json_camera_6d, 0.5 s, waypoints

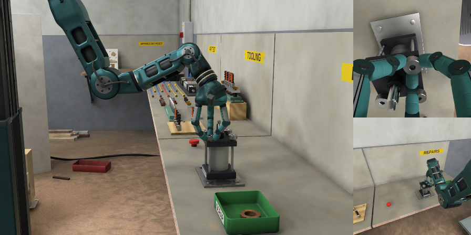R 100 52 1216, 0 98 19, -82 -11 56, 19, tips 0 -18 152, 16 9 152, -15 9 152. Base. Camera 433, -1 -98 -20
{"arm": {"position": [0.100, 0.052, 1.216], "rotation": [-0.567, 0.160, -0.808, -0.824, -0.108, 0.557], "gripper": 0.019, "thumb": [0.000, -0.018, 0.152], "index": [0.016, 0.009, 0.152], "middle": [-0.015, 0.009, 0.152]}, "base": [0.000, 0.000, 0.000]}

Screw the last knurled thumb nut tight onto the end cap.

{"arm": {"position": [0.099, 0.051, 1.216], "rotation": [-0.594, 0.158, -0.789, -0.805, -0.114, 0.582], "gripper": 0.008, "thumb": [0.000, -0.019, 0.152], "index": [0.016, 0.009, 0.153], "middle": [-0.015, 0.009, 0.153]}, "base": [0.000, 0.000, 0.000]}
